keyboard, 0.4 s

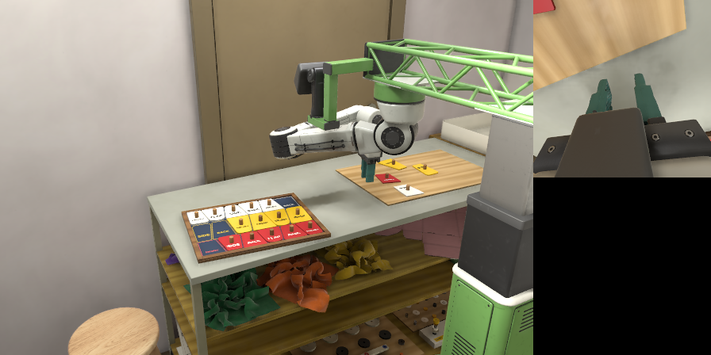R 356 684 1578, 0 100 0, 18 0 -98, 33. Base. Camera 762, -1 39 92, 100 3 0

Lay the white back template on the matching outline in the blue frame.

> d93 f4 w10
